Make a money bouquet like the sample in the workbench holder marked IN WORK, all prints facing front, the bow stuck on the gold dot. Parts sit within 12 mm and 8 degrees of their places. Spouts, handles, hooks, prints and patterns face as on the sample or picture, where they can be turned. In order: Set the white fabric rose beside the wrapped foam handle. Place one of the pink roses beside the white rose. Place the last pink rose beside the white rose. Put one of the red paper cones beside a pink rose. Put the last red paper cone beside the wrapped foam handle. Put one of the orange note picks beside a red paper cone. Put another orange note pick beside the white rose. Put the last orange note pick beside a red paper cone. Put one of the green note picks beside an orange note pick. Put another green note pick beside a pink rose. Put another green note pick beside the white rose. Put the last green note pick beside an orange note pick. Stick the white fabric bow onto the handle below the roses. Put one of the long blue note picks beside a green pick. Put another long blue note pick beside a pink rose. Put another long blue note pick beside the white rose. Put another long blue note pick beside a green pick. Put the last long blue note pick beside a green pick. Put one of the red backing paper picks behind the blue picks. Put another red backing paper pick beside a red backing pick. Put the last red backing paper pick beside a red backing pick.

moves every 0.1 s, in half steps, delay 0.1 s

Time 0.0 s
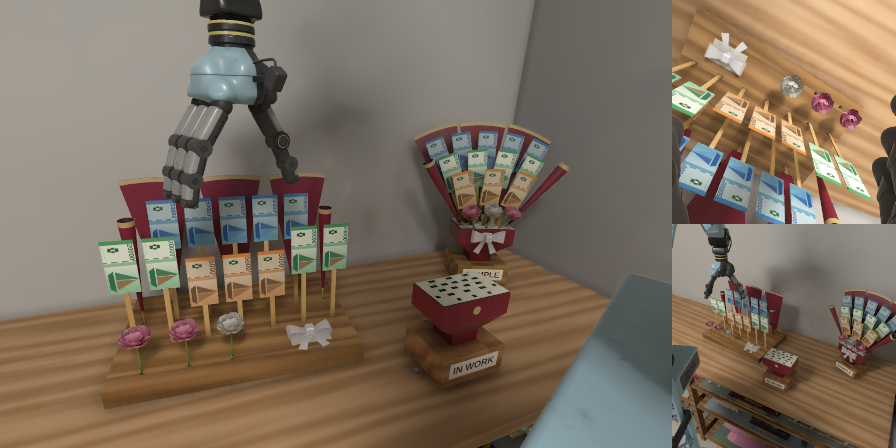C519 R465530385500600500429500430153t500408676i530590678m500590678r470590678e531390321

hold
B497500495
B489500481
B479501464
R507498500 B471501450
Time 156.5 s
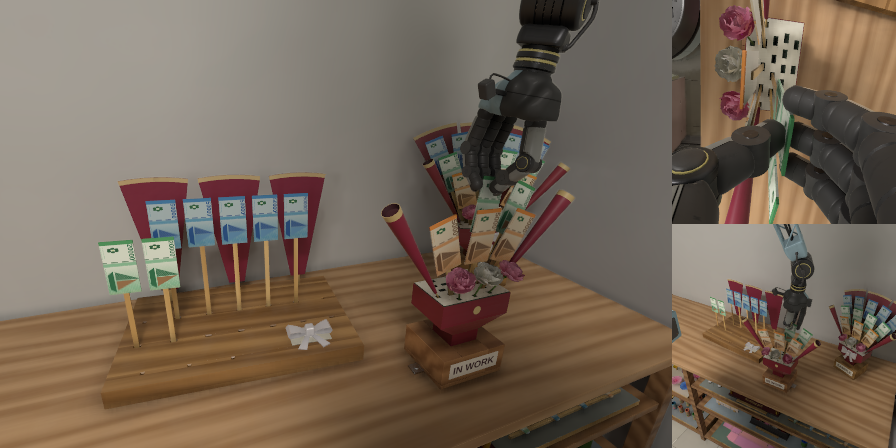C519 R569533407484599503455490589000t500490675i530508677m500510678r470508677e561366347

Rt500499500i500501500m500501500r500501500
Rt500501500i500499500m500499500r500499500
R501490502t500499500i500502500m500501500r500502500
R503476500t500495500i500507500m500505500r500505500
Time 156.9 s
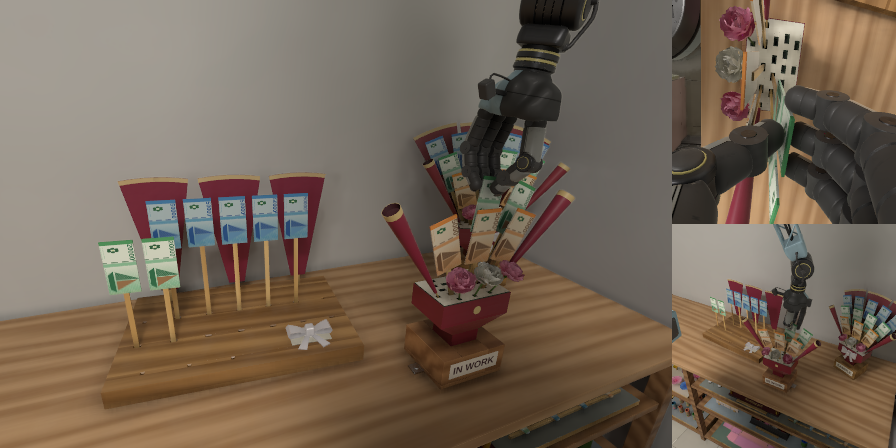C519 R569533407484599503455490589000t500488675i530509678m500512678r470509678e561366347

R497450500t500489500i500511500m500510500r500509500
R486434498500502500500i500508500m500507500r500508500
R449444494502502499500t500494500m500503500
R413466491500504497500e432476467
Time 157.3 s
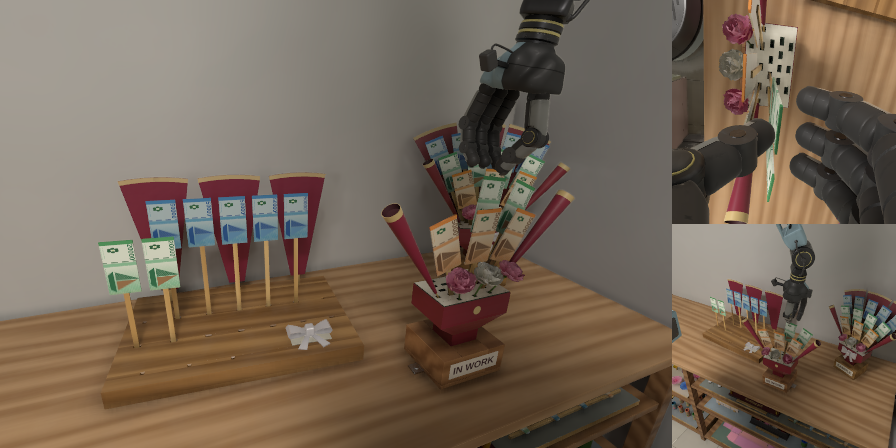C519 R567522407484599504456489589017t500479675i530518678m500520678r470517677e559360342

R391488492500504497500e421490475
R385502491500504497500
R390510490500504497500
R391514492500504497500
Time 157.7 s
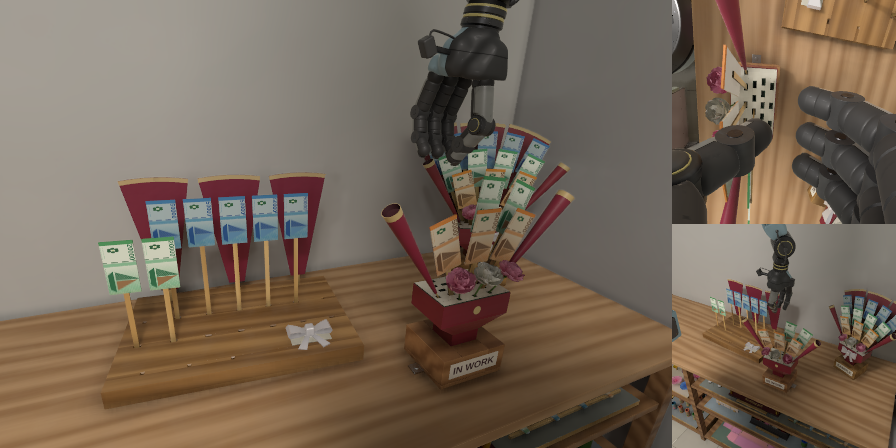C519 R543520405487599505459490591018t500478675i530519678m500520678r470519678e544357336

R391518492
R391520492502502499500
R391522492503504498500
R391524492502504496500
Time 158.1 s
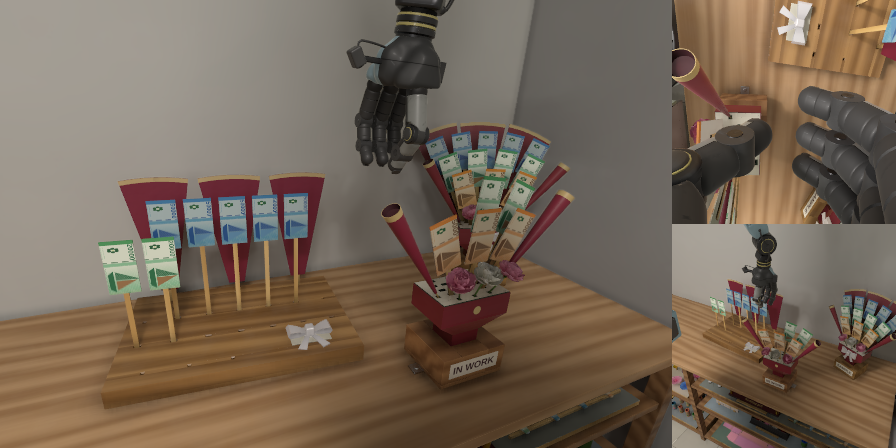C519 R522523404488599506460490591018t500478675i530519678m500520678r470519678e529360333

R391524492e420528481
R394524492502504499500e422532480
R395524491502504499500
R394526492502504499500
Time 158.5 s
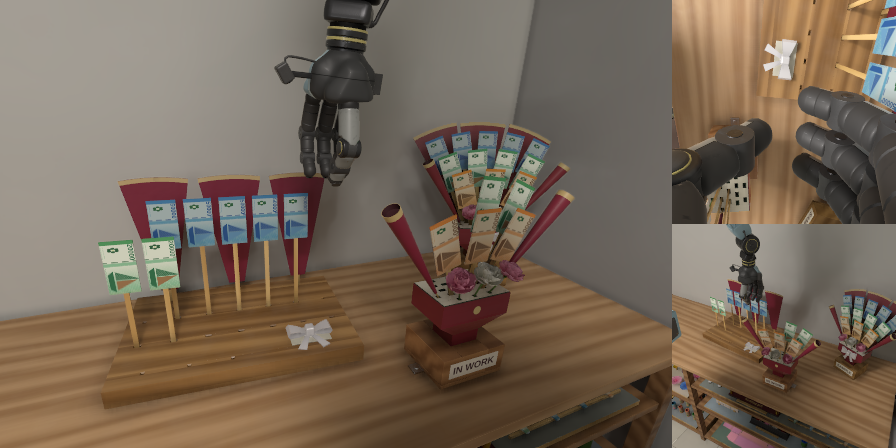C519 R496529401491599507463490593018t500478675i530519678m500520678r470519678e511366329

R391528492502504499500
R393528491502502499500
R395526491503502498500
R395526491503504498500e424550466
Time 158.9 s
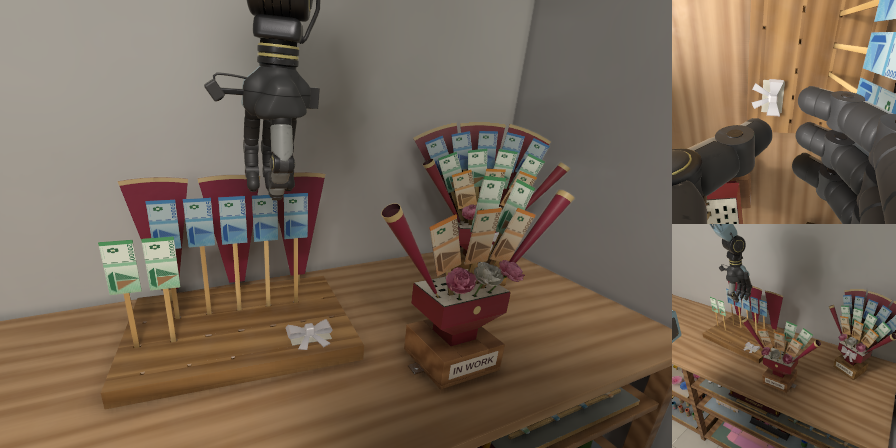C519 R472535399493599508465490593018t500478675i530519678m500520678r470519678e495375324

R394528492502504499500e426554465
R391530492502504499500e432558470
R394530492502504499500e437560471
R398530495503502498500
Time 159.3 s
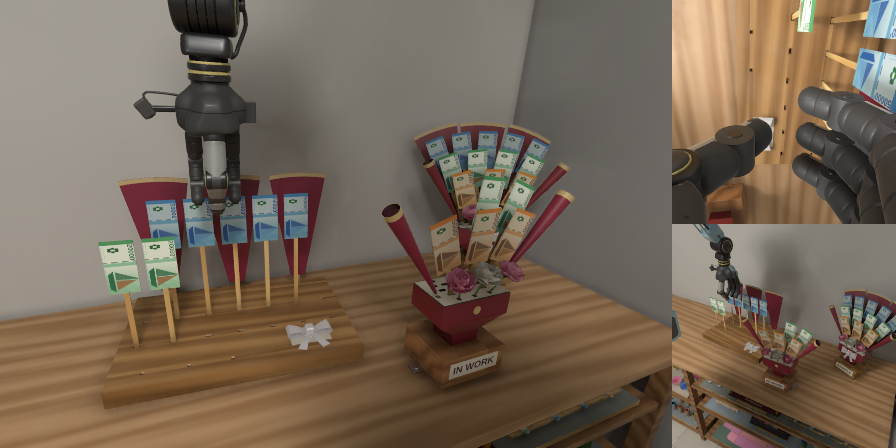C519 R451541398494599509468490594018t500478675i530519678m500520678r470519678e479387317

R405530494502502499500
R415528495502504499500
R440526499
R462520498
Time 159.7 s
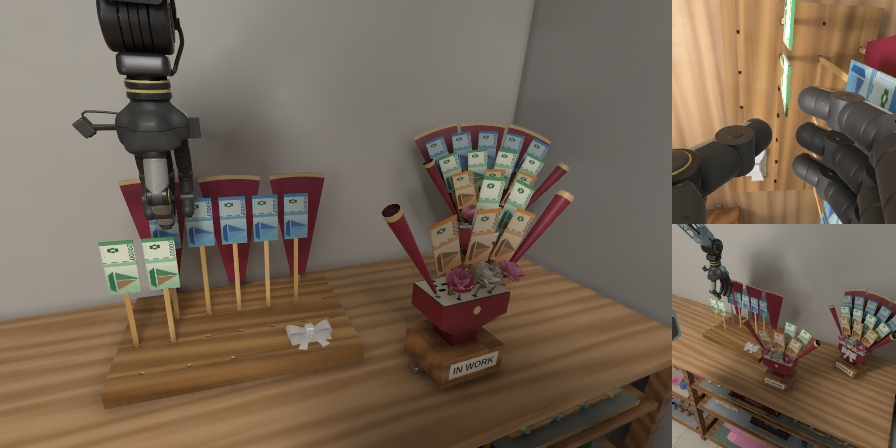C519 R429548396497600509470490595018t500478675i530519678m500520678r470519678e467401311

R484510499
R497502500501500502500
hold
R500500500
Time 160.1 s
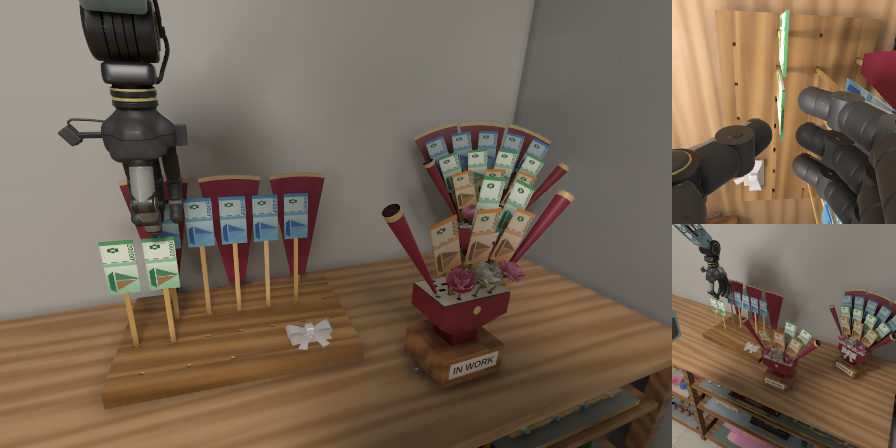C519 R425550396497599510470489595018t500478675i530519678m500520678r470519678e465405311

R500504500
R501516502
R501528502
R500536503
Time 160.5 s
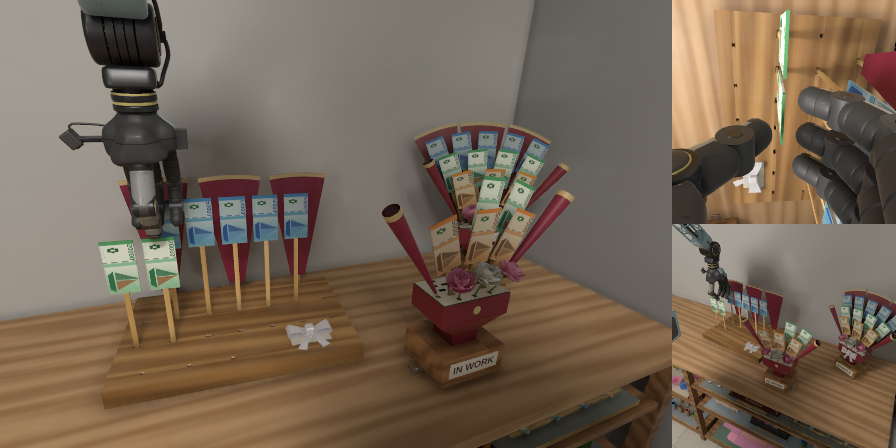C519 R425552396497599510470489595018t500478675i530519678m500520678r470519678e465406311

R498536504t500501500i500499500m500498500
R500534503t500504500i500496500m500495500r500496500
R500528503m500495500
R501516502t500504501i500496501m500495500
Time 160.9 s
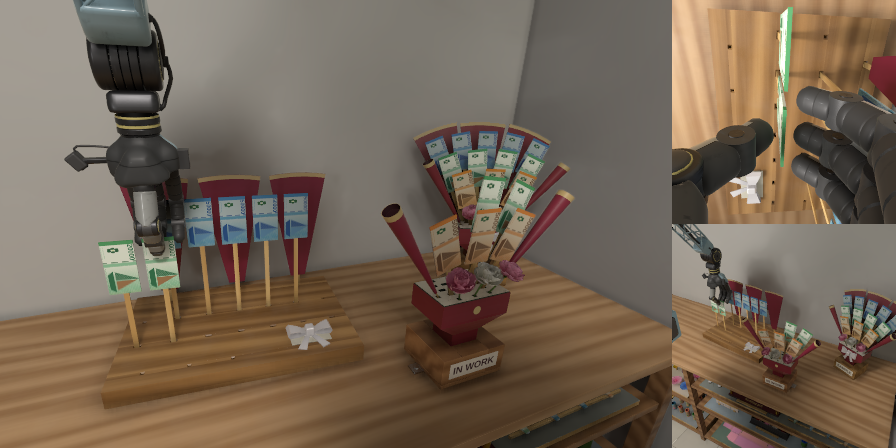C519 R425560397497599510470489595014t500480675i530517678m500517678r470517678e464412314

Rt500504501i500496501m500495500r500496501
Rt500504500i500495500m500495500r500496500
Rt500505500i500494500m500495500r500495500
Rt500506500i500494500m500495500r500495500
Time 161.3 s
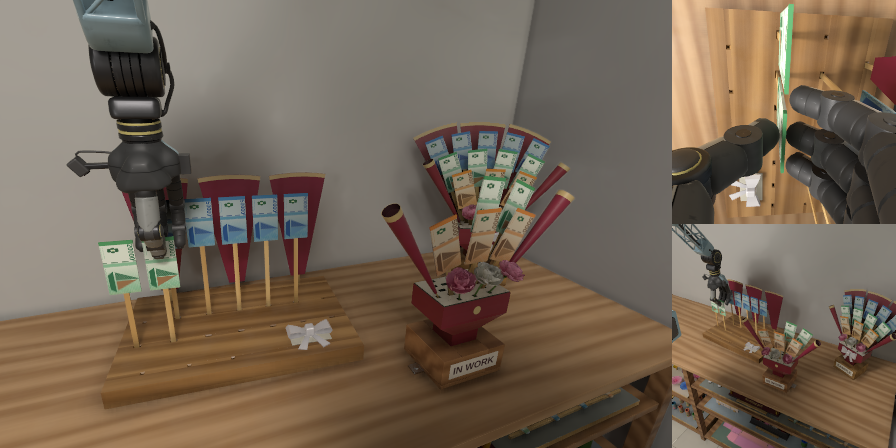C519 R425561397496599510471489595005t500484676i530513678m500512678r470513678e464413314

R500496500t500505500r500495500
R498476501t500502499i500498499m500498499r500499500
R498456504t500507496i500496497m500495497r500498498e501476487
R500446503t500513493i500494497m500492496r500495497
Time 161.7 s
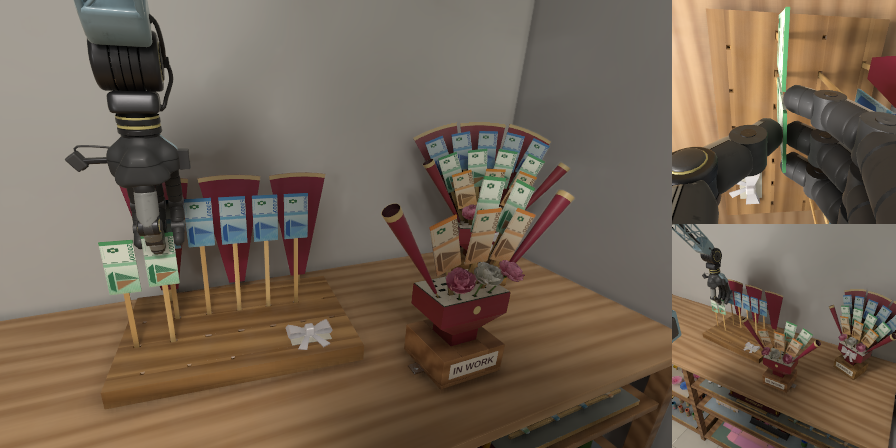C519 R425558397496599510470489595000t500487676i530508678m500509679r470509678e464412314

R502450499t500514493i500494497m500491496r500494497
R503470500m500490496
R501488502t500513494
Ri500495498
